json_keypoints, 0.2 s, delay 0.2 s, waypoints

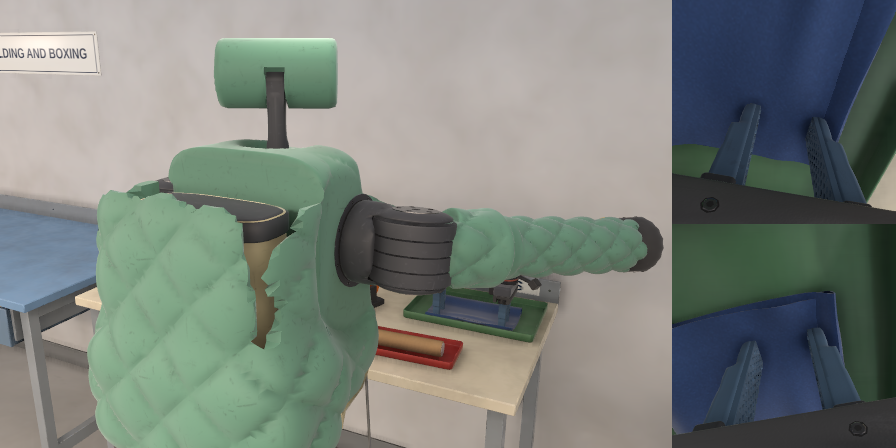R 879 -210 19, 0 0 -100, -100 -4 0, 35. L 870 -16 19, 0 0 -100, -100 -4 0, 35. Base. Camera -800 -605 799, 83 47 -28, 49 -87 -1
{"right": {"points": [878.3, -209.7, 139.2, 906.2, -208.7, 19.3, 851.3, -210.9, 19.1]}, "left": {"points": [869.2, -15.5, 139.3, 842.2, -16.7, 19.1, 897.4, -14.4, 19.4]}, "base": [0.0, 0.0, 0.000]}

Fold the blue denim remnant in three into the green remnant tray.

{"right": {"points": [873.4, -210.4, 139.3, 901.5, -209.6, 19.3, 845.9, -211.9, 19.2]}, "left": {"points": [864.1, -16.1, 140.5, 836.4, -17.1, 20.5, 892.2, -14.7, 20.6]}, "base": [0.0, -0.3, 0.000]}
